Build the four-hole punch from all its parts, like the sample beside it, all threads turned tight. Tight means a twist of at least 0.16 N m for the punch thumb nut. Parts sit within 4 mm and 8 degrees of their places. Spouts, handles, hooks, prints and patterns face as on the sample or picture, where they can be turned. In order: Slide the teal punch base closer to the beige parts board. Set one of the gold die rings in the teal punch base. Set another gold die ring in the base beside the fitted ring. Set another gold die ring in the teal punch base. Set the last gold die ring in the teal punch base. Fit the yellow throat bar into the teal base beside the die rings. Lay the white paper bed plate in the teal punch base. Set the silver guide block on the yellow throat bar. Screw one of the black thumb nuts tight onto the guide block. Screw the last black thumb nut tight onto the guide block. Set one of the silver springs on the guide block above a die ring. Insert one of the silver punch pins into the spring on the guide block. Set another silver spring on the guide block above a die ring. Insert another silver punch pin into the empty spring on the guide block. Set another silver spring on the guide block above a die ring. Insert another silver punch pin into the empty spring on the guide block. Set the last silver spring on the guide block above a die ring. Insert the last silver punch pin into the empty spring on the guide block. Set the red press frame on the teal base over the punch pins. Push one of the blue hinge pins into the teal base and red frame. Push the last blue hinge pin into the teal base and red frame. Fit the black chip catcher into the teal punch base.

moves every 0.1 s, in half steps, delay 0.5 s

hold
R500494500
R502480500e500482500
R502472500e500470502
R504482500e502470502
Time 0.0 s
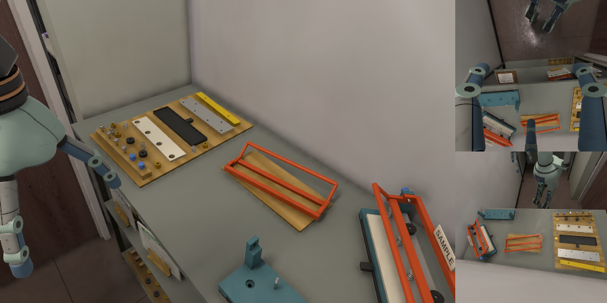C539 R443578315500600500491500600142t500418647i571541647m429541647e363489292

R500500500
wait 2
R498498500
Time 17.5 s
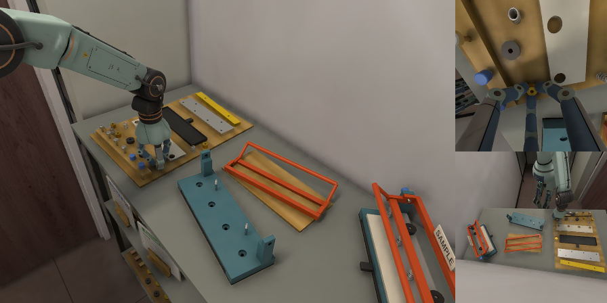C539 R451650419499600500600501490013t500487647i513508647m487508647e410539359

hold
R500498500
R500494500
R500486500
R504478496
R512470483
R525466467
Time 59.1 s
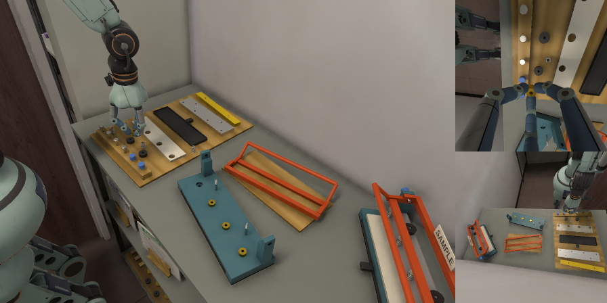C539 R437627425496600499595504531011t500487646i512506646m487507646e393494403

R586534455498466496500
R583538464498468498500
R566534473498474498500
R550528479500480498500
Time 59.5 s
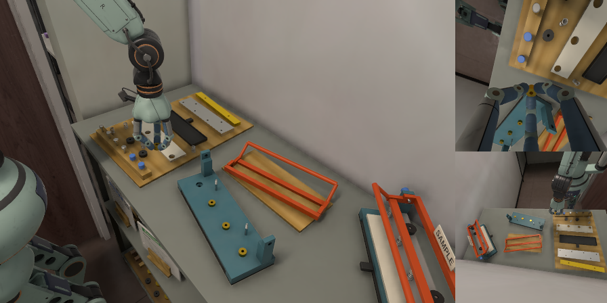C539 R455628410497600498583504555011t500487646i512507646m487507646e402498398

R529516489500488498500
R514508495
R506504499500498498500
hold
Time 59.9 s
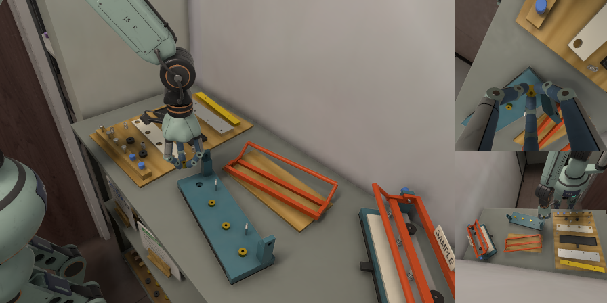C539 R474635400498600497566503575011t500487646i512507646m487507646e416508395

hold
hold
hold
R500504500
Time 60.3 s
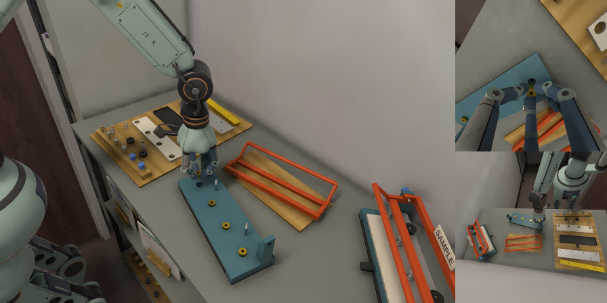C539 R481639396499600497558503581011t500487646i512507646m487507646e422513394

R498512500498500500500
R498524500
R500530500498500498500
R500526500
R500518500
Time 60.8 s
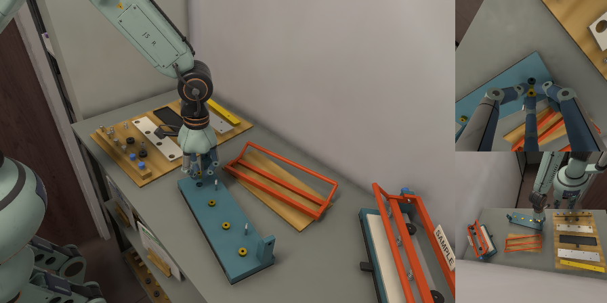C539 R482639396499600497558503581011t500487646i512507646m487507646e422513394

R500510500
hold
R500502500
hold
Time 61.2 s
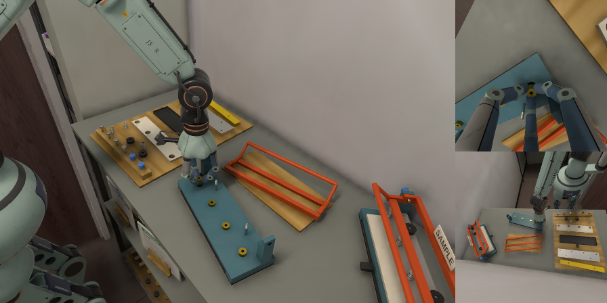C539 R481644396500600495558504581011t500487646i512507646m487507646e424515395

hold
hold
Rt500505498i494497497m507497497
Rt500501500i499500500m501500500
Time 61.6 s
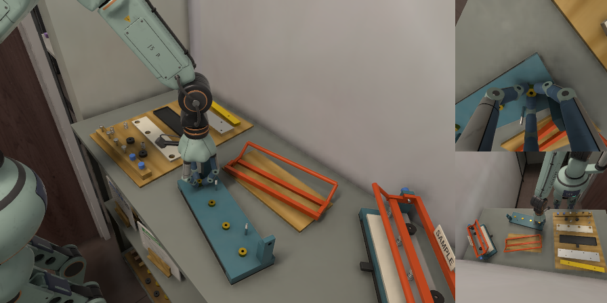C539 R481646396500600495558504581011t500487646i512507646m487507646e425517395

Rt500498500i502501500m498501500
Rt500496500i503502500m497502500
Rt500493499i505503499m495502499
Rt500494500i505502500m496502500
Ri503502500m498501500
Rt500499500
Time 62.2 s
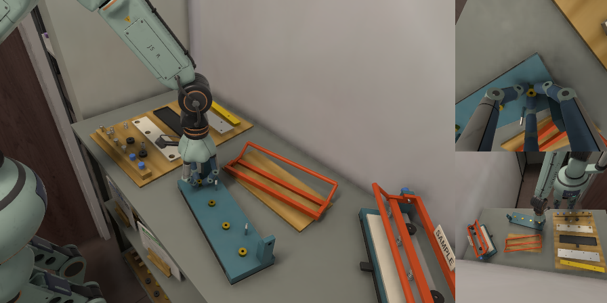C539 R481646396500600495558504581012t500487647i512507647m487508647e425517395

hold
hold
R500498500
R500494500t500493500i506503500m495503500
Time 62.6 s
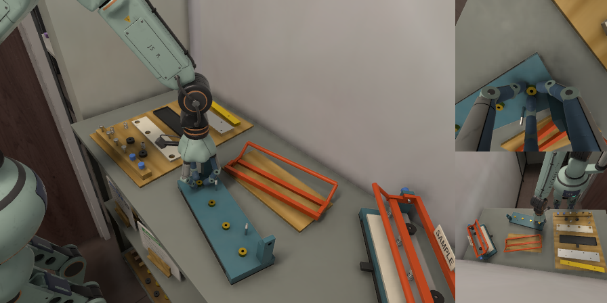C539 R481646396500600495558504581023t500480646i516510646m483510646e425517395

R496484498t500487500i512506500m489507500
R492474499i511506500
R478460496
R461450496
R454448503500496502500
R451452517500492502500
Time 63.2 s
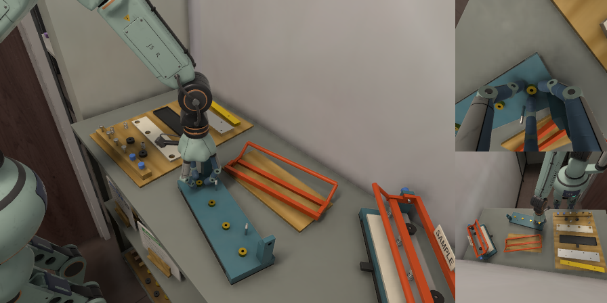C539 R481645396500600495558504581030t500476646i520512646m480511646e425516395

R462464542500484502500
R479478566502478500500
R495490587504472500500
R504496600504466502500
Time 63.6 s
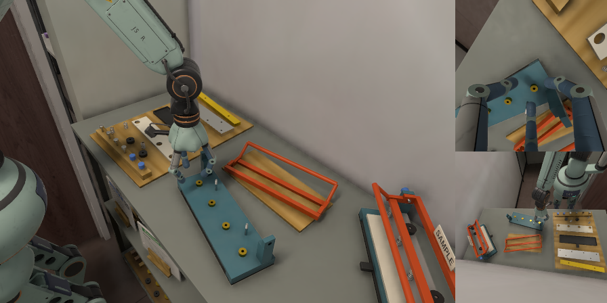C539 R475636396500600495558503582051t500467646i529517646m471517646e418509394

R509500606502466500500
R509502606504466500500
R509502606504466500500
R511500605504466498500
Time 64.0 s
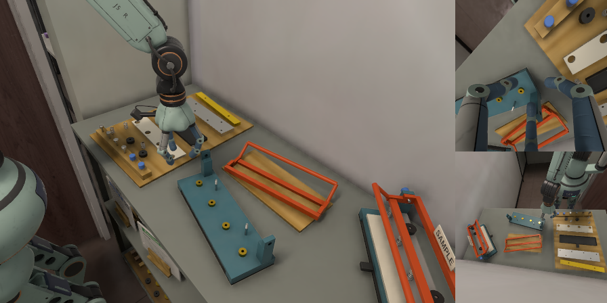C539 R469629407501600496546503589051t500467646i529517646m471517646e409503397

R511502607504468498500
R513506605504470498500
R518514603504476500500
R526520600504484500500
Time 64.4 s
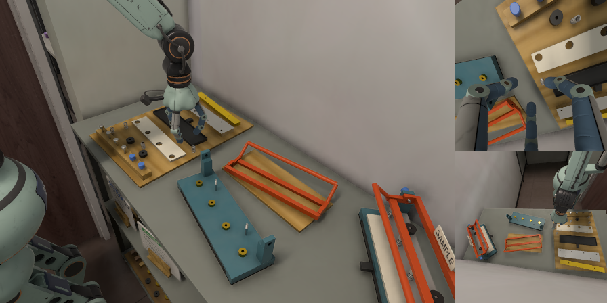C539 R470629430501600499521501598051t500467646i529517646m471517646e410506406

R532528597502492500500
R536532595
R538536595
R537536593502500498500
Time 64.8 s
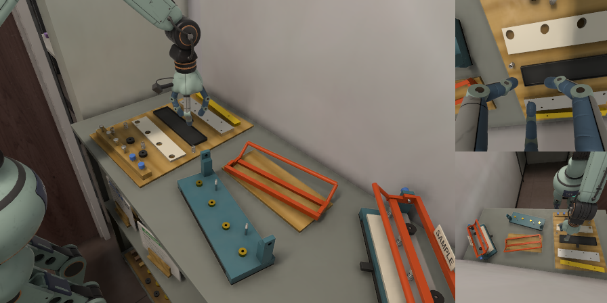C539 R473630453503600501498499600051t500467646i529517646m471517646e412512416

R537536591
R537532585
R531528571
R521520550
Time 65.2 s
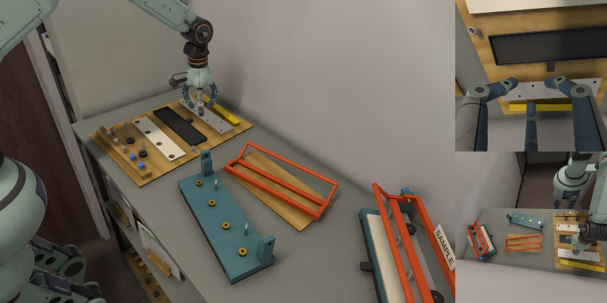C539 R480636475502600501492499600051t500467646i529517646m471517646e418526428

R513512531
R508504515
hold
hold
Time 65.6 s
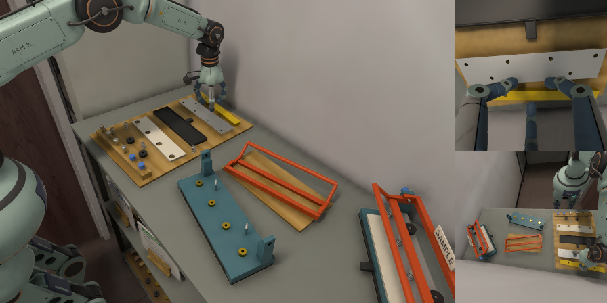C539 R488644494502600501492499600051t500467646i529517646m471517646e423549439

R500500500
hold
hold
R500504500
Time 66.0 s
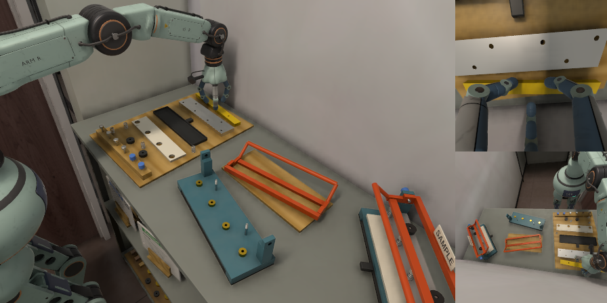C539 R490646500503600502492498600051t500467646i529517646m471517646e424564443

R500510502
R500520502
R500526502
R500522500
R500512500
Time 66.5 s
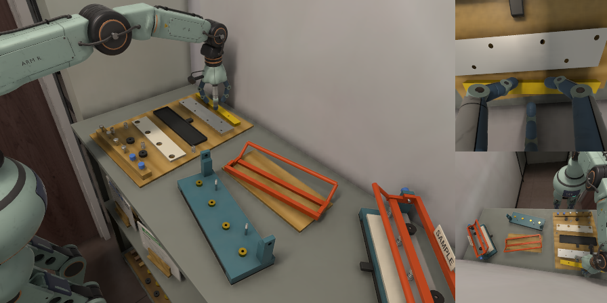C539 R490646500503600502492498600051t500467646i529517646m471517646e424563443

R500504500
hold
Rt500505500i495497500m505497500
Rt500511500i490494500m510494500
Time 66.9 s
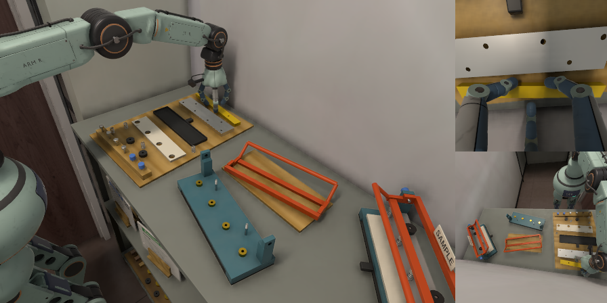C539 R490650500503600502492498600051t500467646i529517646m471517646e425566443

Rt500511500m510494500
Rt500501499i498499499m503498499
Rt500503498i495497498m507496497
Rt500507496i490495495m512493494
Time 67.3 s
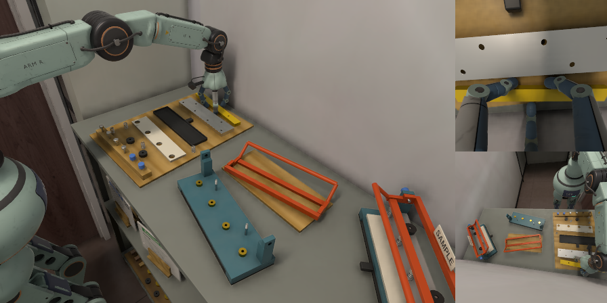C539 R490652500503600502492498600051t500467646i529517646m471517647e425567443

Rt500510497i488494495m513492494
Rt500510497i488495495m513492494
hold
Ri489496496m513491494
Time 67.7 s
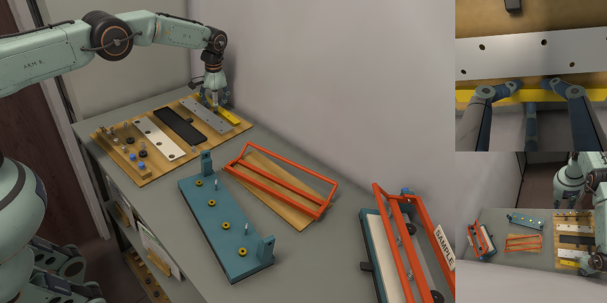C539 R490652500503600502492498600038t500473646i523513646m477514647e425567443

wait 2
R500498500
R500494500
R500486500
R500476498502502500500
R499468490502508500500
R500460482500514500500
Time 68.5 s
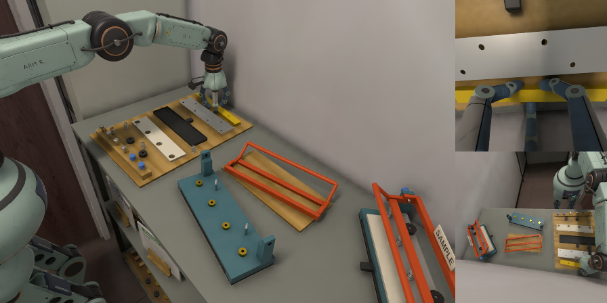C539 R490652500503600502492498600034t500475646i522511645m478513646e425567443

R499458472500522500500
R498462462500528502500
R497462454500534502500i489497496
R497464452500536502500
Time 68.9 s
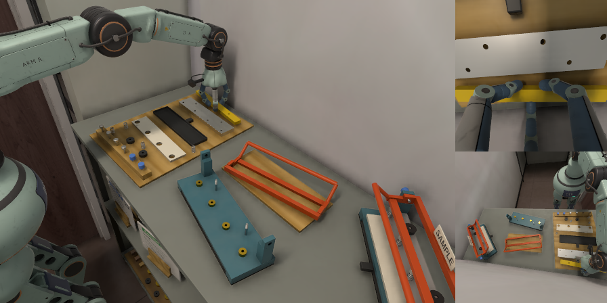C539 R490649500503600503494498600034t500475646i522511645m478513646e425565443

R497462452500538502500
R497464450500538502500
R497464450500538502500
R495464452500538502500
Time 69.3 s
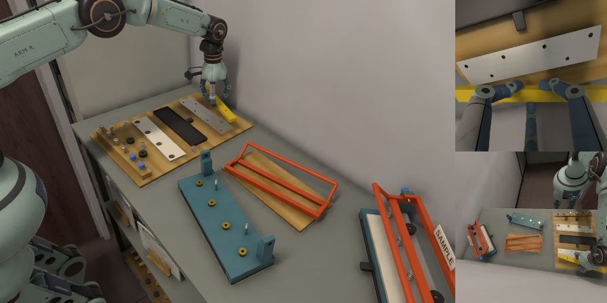C539 R490640493503600502512497599034t500475646i521511645m478513646e424552439

R497462452500538502500
R497462452500536502500
R497464450498536502500
R497464450498538502500i489498497m514491494
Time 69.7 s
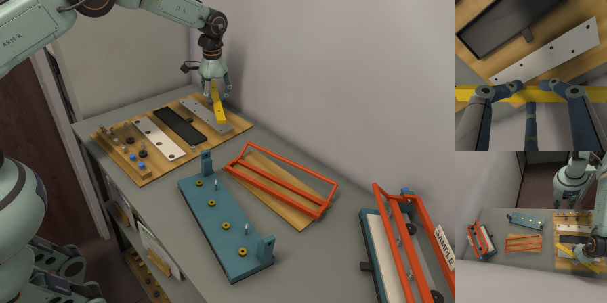C539 R489632482503600502540497592034t500475646i521512645m477513646e423539433

R497464452500538502500
R497466452500538502500
R499470450500538502500i489494495m514492494
R501474450498536502500
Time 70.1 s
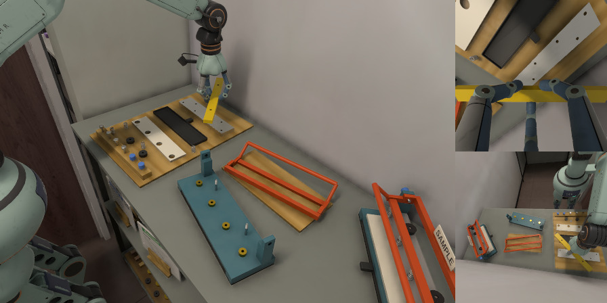C539 R489625472502600502564497577034t500475646i521512645m477513646e421528427

R503482447498536502500
R503490445500536500500
R504496441500538500500
R506496441498538502500
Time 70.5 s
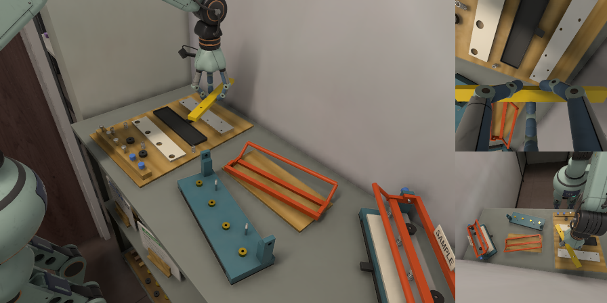C539 R488617461501600502584498555034t500476646i521513646m477513646e418520421

R508498441498536502500
R506498443498536500500
R506498441498538500500
R506500441500538500500
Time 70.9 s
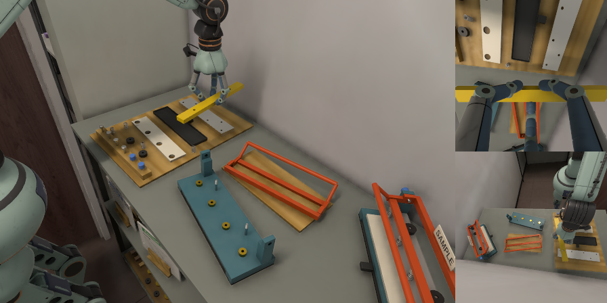C539 R489614449501600501596499529033t500476646i521511645m477513646e417515414

R506498439500538500500
R506498441498536502500
R506498443498536502500
R506500441498538500500i489496496
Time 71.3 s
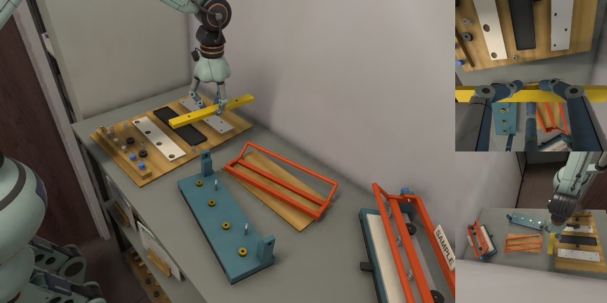C539 R490614436500600500600500501033t500476646i521511645m477513646e417513409

R506498441498538500500
R506498441498538500500
R506498441498538500500i490497496
R506498441498536500500
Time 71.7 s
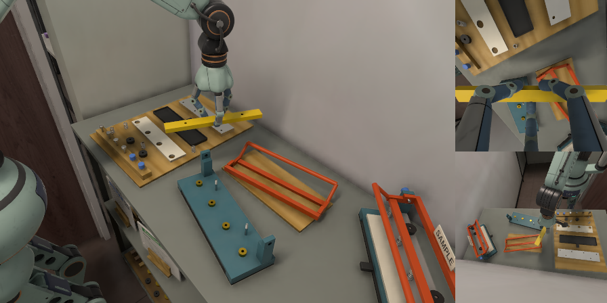C539 R492614423499600500596501473033t500476646i521511645m477513646e417511403

R506498441498536500500
R506498441498536500500
R506500441498538500500i489497496m513491494
R506500443500538500500
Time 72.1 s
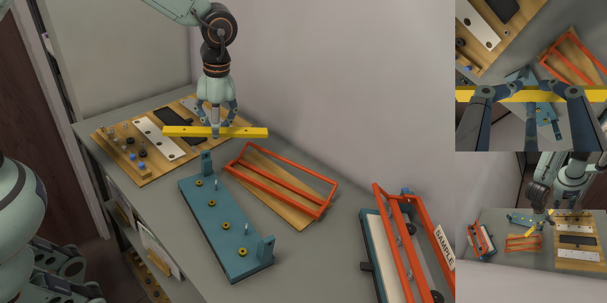C539 R493614410499600500584501446033t500476646i521511645m477513646e418510398

R507500445500538500500
R509504447498538500500i490495496m514492494
R511514453498536502500
R516524460498536500500
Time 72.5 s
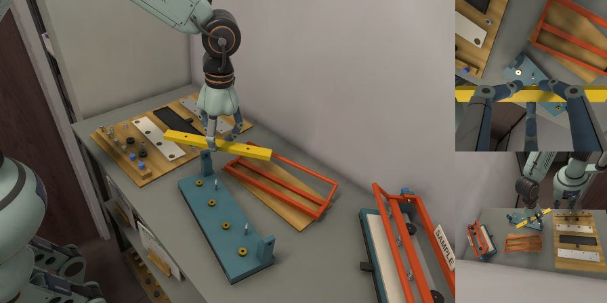C539 R494614396498600499566500424033t500476646i521511645m477513646e418509392

R519536468498538500500
R522544476498538500500
R522546480498536500500
R520544482498534500500
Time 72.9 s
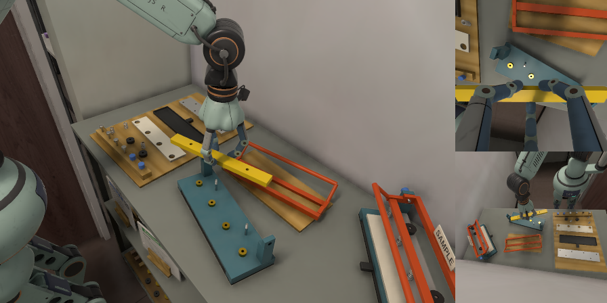C539 R496615385498600499541500409033t500476646i520511645m477513646e420510387

R517536486498528500500
R513524491498520498500
R508514495498512498500
R502506498
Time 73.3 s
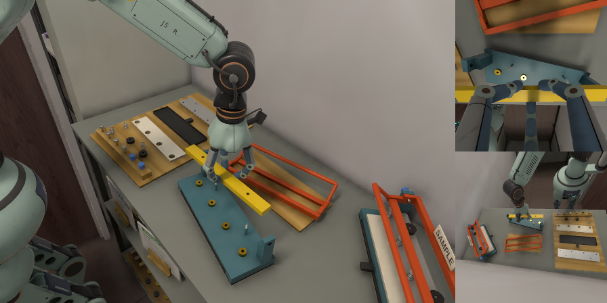C539 R500624378497600499514500401033t500476646i521510645m477513646e426516384

hold
R500498498500500500500i489497496
hold
hold
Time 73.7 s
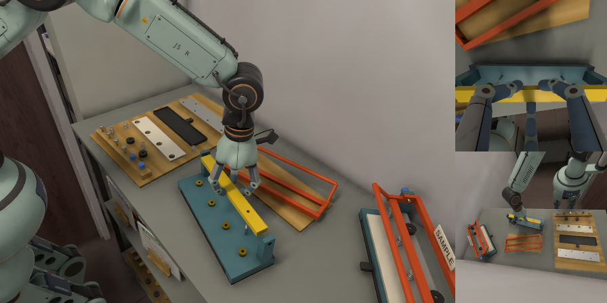C539 R504631375496600498494498400033t500476646i521510645m477513646e431523382

hold
R500506500
R500514500500500502500
R500522500500500504500
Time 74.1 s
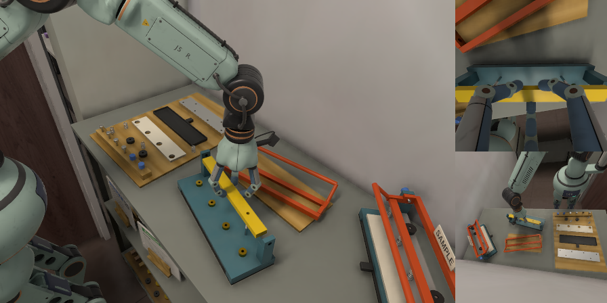C539 R504632375496600498493498400033t500476646i520511645m477513646e432523382

R500526500
R500522500500502502500m513491494
R500512502
R500506502
R500504500
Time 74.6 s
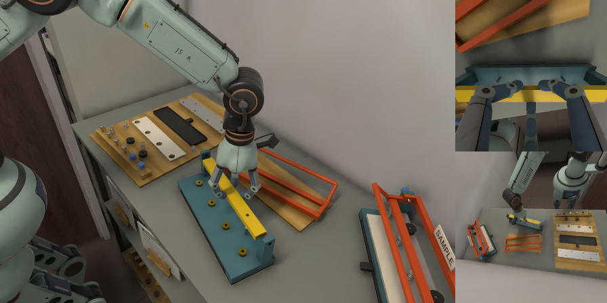C539 R504633375496600498493498400033t500476646i520511645m477513646e432524382

hold
hold
hold
R500502500
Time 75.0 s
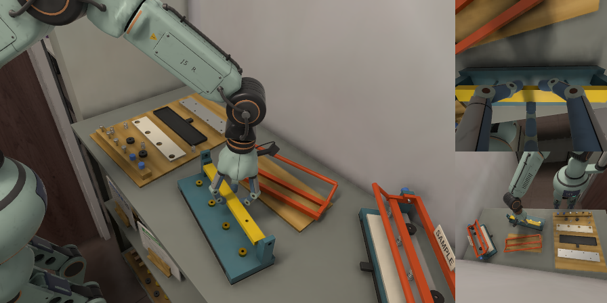C539 R504638375494600498492498400033t500476646i520511645m477513646e434528382

R500508500
R500518500
R500524500
R500524500
R500522500
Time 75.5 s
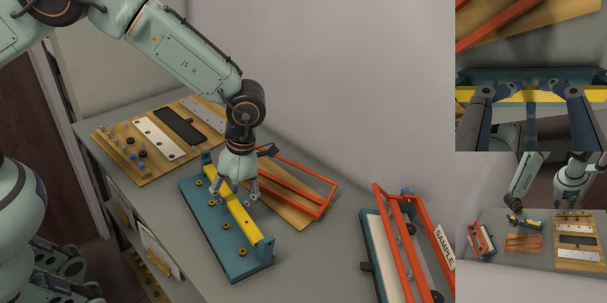C539 R504639375494600498493498400033t500476646i520511645m477513646e435528382

R500516502
R500510502
hold
R500502500t500506498i492498497m510493496
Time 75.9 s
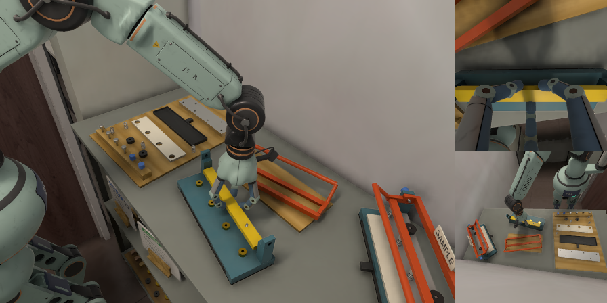C539 R504642375494600498493498400032t500476646i520510645m477513646e436530382

Rt500502499i497499499m504498499
Rt500499500i501501500m499501500
Rt500497500i503502500m497501500
Rt500495500i504503500m496502500
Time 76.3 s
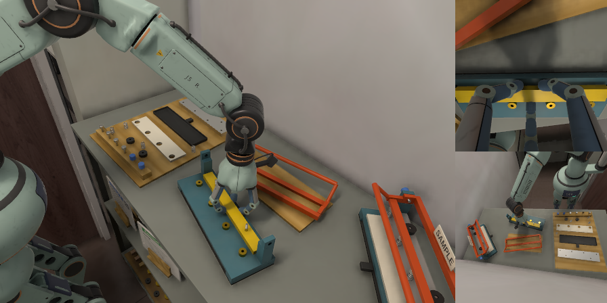C539 R504647375494600498493498400032t500476645i520510645m477513646e437532382

Rt500493501i506504501m496502500
Ri505504501
Rm499501500
Ri503503501
hold
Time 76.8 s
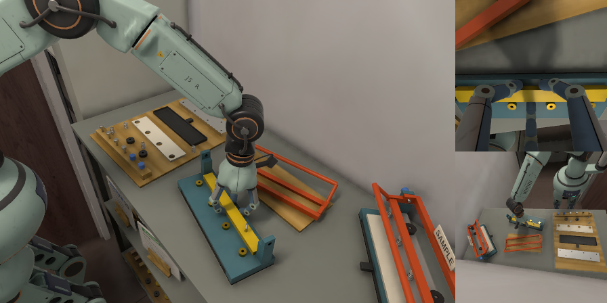C539 R504647375494600498492498400036t500475646i522511645m475514647e437532382

Ri503502501
Ri503502501
Ri503502501
R500500500
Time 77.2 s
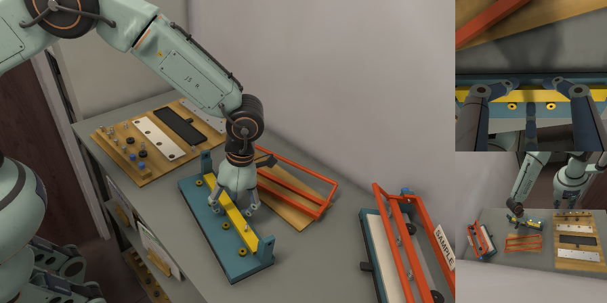C539 R504647375494600498492498400048t500468647i527515646m471516647e437532382

Ri503502501
R500496500
R500486500
R500472500i500501500
R500454500i499499500
R500440500i498499500
R500428500
R500424500
R500432500
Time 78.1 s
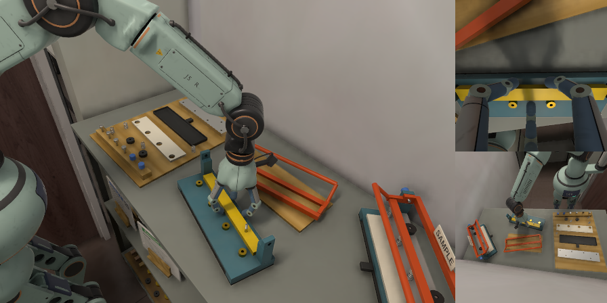C539 R504645375494600498492498400050t500468647i530517647m471516647e437531382

R500448500
R500470500
R500486500
R502496500
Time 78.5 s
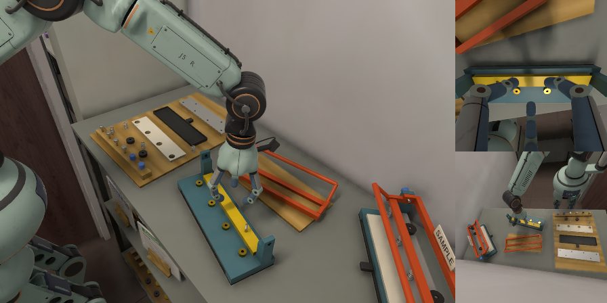C539 R504633375494600498492498400049t500468647i529517647m471516647e433525382

hold
hold
hold
B500499500
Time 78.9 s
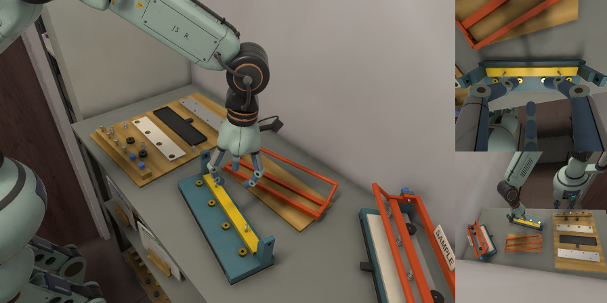C539 R504621375494600498492498400049t500468647i528516647m471516647e429520382

B500496500
B500491500
B500486499
B500482499
B500478499
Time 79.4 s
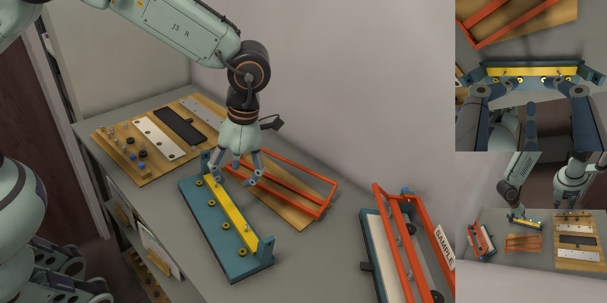C539 R504620375494600498492498400049t500468647i528516647m471516647e429520382

B500474499
B500472499
R500500498 B500469499
B500466499
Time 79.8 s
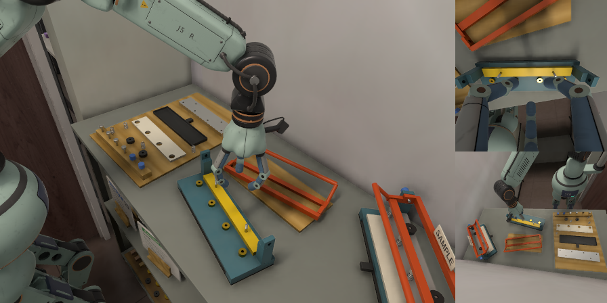C539 R507620371494600498492498400049t500468647i528516647m471516647e431520379

B500465498
B500463498
B500463499
B500463499
